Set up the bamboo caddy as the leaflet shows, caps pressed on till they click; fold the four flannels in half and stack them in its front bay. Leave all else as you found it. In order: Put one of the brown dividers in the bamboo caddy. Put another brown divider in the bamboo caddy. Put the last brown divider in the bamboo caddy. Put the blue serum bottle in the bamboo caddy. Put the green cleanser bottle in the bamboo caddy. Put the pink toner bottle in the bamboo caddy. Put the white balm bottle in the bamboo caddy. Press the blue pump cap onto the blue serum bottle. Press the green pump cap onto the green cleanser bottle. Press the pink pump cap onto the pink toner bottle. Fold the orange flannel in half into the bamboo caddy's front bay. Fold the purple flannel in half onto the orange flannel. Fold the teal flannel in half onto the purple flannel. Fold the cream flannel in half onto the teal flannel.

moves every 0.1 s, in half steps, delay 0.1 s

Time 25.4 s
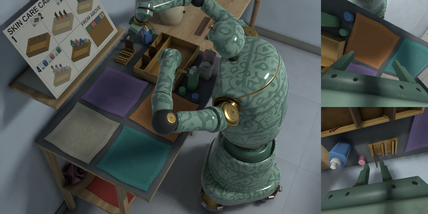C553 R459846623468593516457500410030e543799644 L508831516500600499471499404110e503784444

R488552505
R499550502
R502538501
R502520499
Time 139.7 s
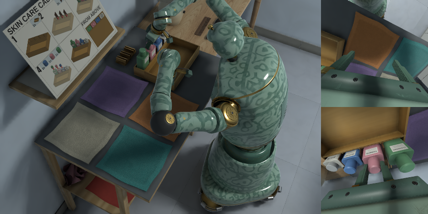C553 R483843605470594516452500412033e552789647 L507831515501600499471499404110e502784443

hold
hold
R502498501
hold
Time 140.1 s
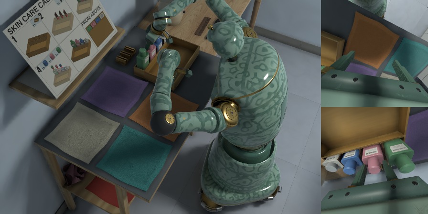C553 R483843605470594517452500412046e552789647 L507831515501600499471499404110e502784443

hold
hold
R503480497500500500504 L501502498500506500460
R507460496 L501504498500514500460
R512444493 L501504496500520500460
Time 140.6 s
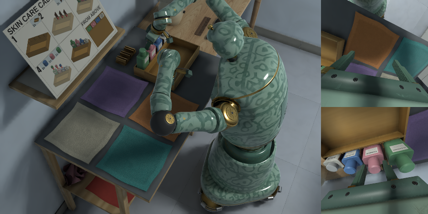C553 R483842605470594516452500412047e552788646 L507831515501600499469499405102e502784443

R518442488499504498500 L501506496500526500478
R529456477497514495500 L501508496500530500500
R540476465494522492500 L501508496500530500500
R546490459492526490500 L500508494500532500500
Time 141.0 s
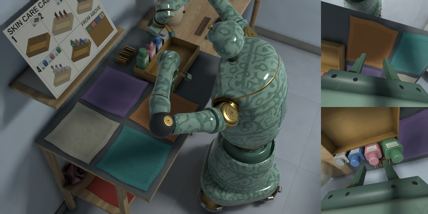C553 R487831602472595517448500414050e554782644 L507833514501600499452499412050e501787443

R549496457492530490500 L499508496500532500500
R549500455492530490500 L499508496500532500500
R549502455492530490500 L501508496499532502500
R538506458493530494500 L501508496501532502500
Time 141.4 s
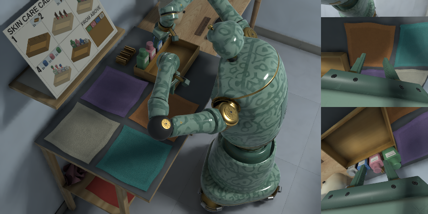C553 R497830593482597516431499427050e552779641 L507835513501600499432500426050e499790442

R529510460493532496500 L502510494500532500500
R523514461492532498500 L500508494500530500500
R523514461494530498500 L499508496500530500500
R523514461494530498500 L501508496500532500500
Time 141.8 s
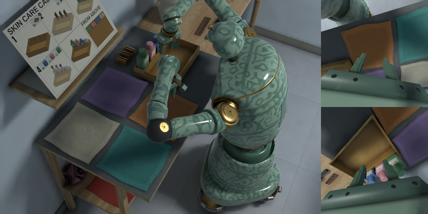C553 R504832584489598514416498445050e549780638 L507837512500600499417500444050e498794441

R521514460492532498500 L501508496500532500500
R521514460492532498500 L499508496500532500500
R521514462494530498500 L499508496500532500500e492526500
R521514460494530498500 L502508494500530500500
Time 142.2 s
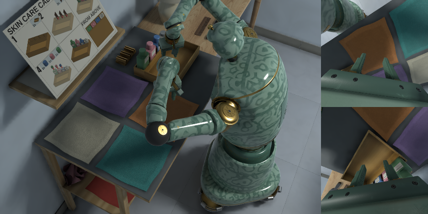C553 R509835575493599512406497467050e544782634 L507839511500600500406500466050e497798441

R521514460494532498500 L501508496500530500500
R523512461492532498500 L501508496500532500500
R523514461492532500500 L502510494500532500500
R521514460494532500500 L499508496499532502500
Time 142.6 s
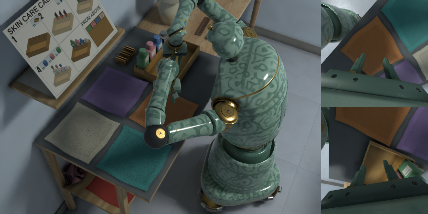C553 R513838567497600509401498489050e540786631 L507840510500600500401500489050e496802441

R521514460494532498500 L499508496499532502500
R521514460494530498500 L501508496500532500500
R521514462494530498500 L502508494500530500500
R520512466494528498500e479528484 L501508496500528500500
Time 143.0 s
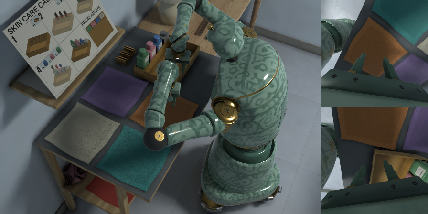C553 R518842557499600504401498516050e534791625 L506843509500600500401500516050e495807440

R517510469494526498500e481528485 L501506496500524500500
R513508476496520499500e487518488 L501504498500518500500e502504494
R511506482496514499500e492512492 L501502498500514500500
R507504489e495506495 L501502498500508500500
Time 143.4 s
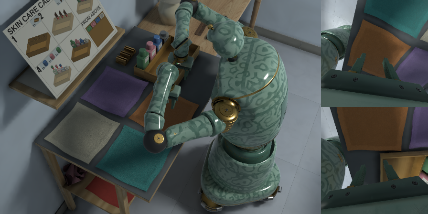C553 R521844552500600501405500532050e531794623 L506844509500600500405500531050e495808440

hold
hold
L502498501
hold
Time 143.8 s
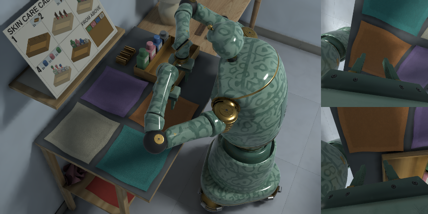C553 R522845551500600500406500535050e531795622 L506844508500600500406500534050e495809439

hold
hold
L502498501
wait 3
B500504496
B502516486
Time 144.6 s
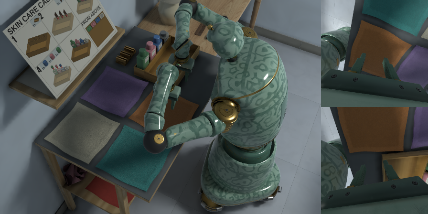C553 R522845551500600500406500534050e531795623 L506844509500600500406500534050e495808440

B504531472
B506543461
B507549456
B507547457
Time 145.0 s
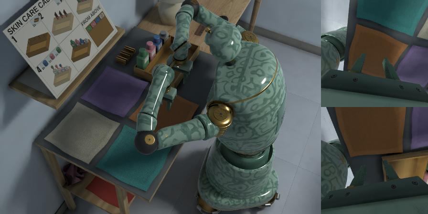C553 R519845547500600500409500541050e533795618 L501844506500600500409500541050e484808438

B505538465
B503524479
hold
hold
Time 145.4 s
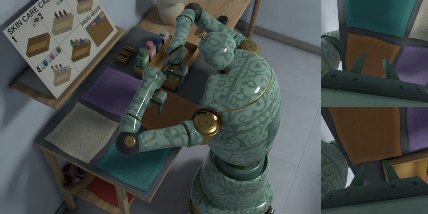C553 R514845541500600500414500551050e536795611 L492844503500600500414500550050e469809437

L504498501
hold
hold
hold
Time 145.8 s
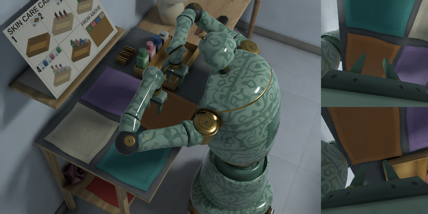C553 R515845542500600500414500550050e536795611 L492844503500600500414500550050e469808437

hold
R502512501 L500512500
R502528499 L500528500
R501544498 L502546501
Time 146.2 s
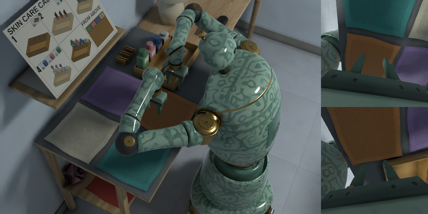C553 R515846542500600500414500550050e536796611 L492846503500600500414500550050e469809437

R500554500 L501556498
R502560499 L501562498
R502560499 L500560500
R502546501 L500546500
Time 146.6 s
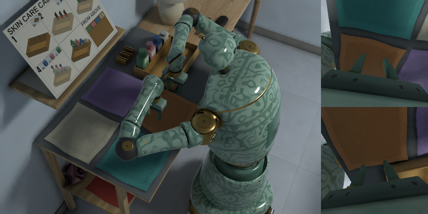C553 R515859542500600500414500550050e534803612 L492859503500600500414501550050e468818436

R502528501 L502530501
R502514501 L502514499
hold
hold
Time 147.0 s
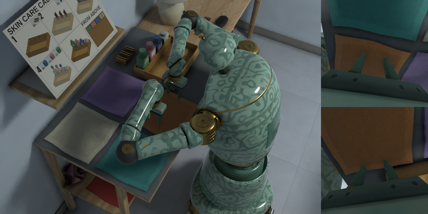C553 R515864542500600500414500550050e533807612 L492864503500600500414500550050e469823436

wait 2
R500512500 L504514499
R500528500 L506528500
R500536500 L506536500e502534501
R500532500 L507532498e504532501
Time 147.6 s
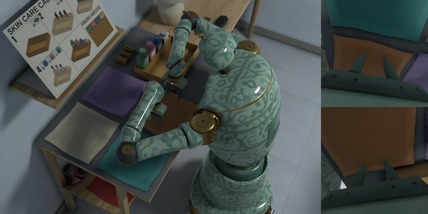C553 R515867542500600500414500550050e533809612 L493867503500600500414500550050e469826436

R500520500 L505520497
hold
hold
hold
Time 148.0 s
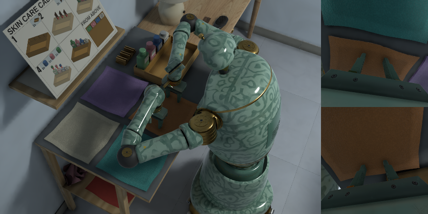C553 R514872542500600500414500550050e533812612 L493872503500600500414500550050e469830435

hold
R502500499 L502500501
R502502499 L502502501
R502504501 L500504500
R500504500 L500504500
R500504500 L500504500
